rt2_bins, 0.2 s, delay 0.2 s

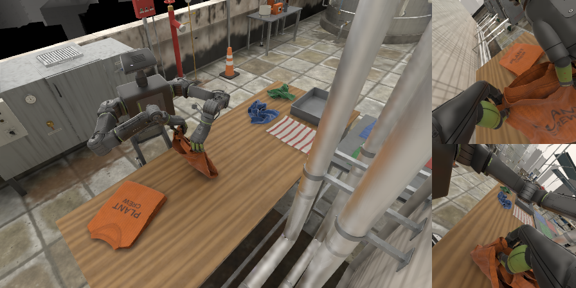R 361 45 268, -1 6 -100, -11 99 6, 4, tips 17 43 121, 21 63 126, 4 62 126, -12 59 123, -27 58 109. L 534 75 267, -1 6 -100, -27 96 6, 1, tips 16 -43 122, 21 -60 125, 4 -59 125, -12 -54 122, -28 -55 110. Base. Camera 1336 -305 1113, -62 38 -68, 54 84 -4

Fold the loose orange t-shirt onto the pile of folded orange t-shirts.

0 128 124 148 125 126 128 255 128 128 128 128 128 128 128 128 128 128 128 128 128 128 128 128 124 148 124 126 128 255 128 128 128 128 128 128 128 128 128 128 128 128 128 128 128 128 128 128
